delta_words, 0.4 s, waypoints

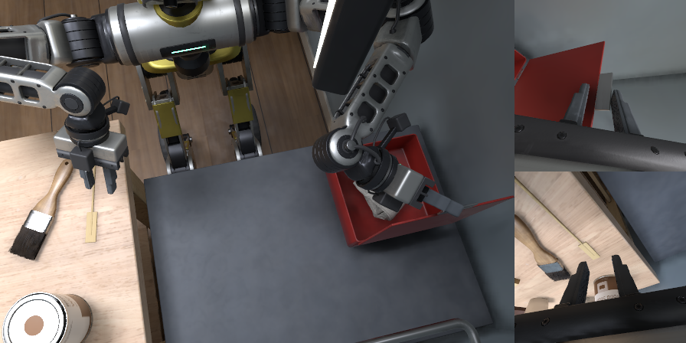R -289 743 223, -10 88 -46, 98 0 -22, 34. L 317 626 157, 90 31 -32, 11 -85 -52, 32. Base. Camera 943, 2 95 32, 100 -2 0

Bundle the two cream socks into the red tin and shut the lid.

R right 0 L left 17 down 17 away 78 tipaway 7 cw 1 tipleft 3 close 10
